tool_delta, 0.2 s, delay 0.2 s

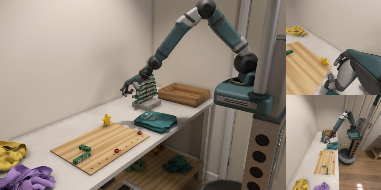R -74 440 1204, -15 94 -30, -87 2 49, 19, tips 17 23 107, 17 70 108, 6 44 74. Base. Camera 1371, 0 33 94, 100 0 0

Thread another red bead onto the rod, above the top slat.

R557471582505504490500t500500500i500500500m500500500 B500500500
